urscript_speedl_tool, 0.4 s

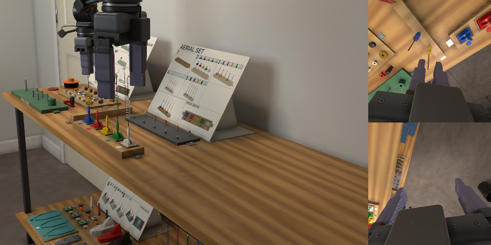R -102 168 784, 0 100 0, -40 0 -92, 94. L -340 306 1652, 0 100 0, -24 0 -97, 19. Base. Camera 1268, 1 29 96, 100 -2 0

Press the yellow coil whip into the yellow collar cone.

speedl(in_tool([0.000, 0.000, 0.000, 0.00, 0.00, 0.00]), a=5) # right
rq_move(0) # right
speedl(in_tool([0.000, 0.000, 0.115, 0.00, 0.00, 0.00]), a=5) # left
rq_move(202) # left
set_base([0.000, 0.000, 0.000])
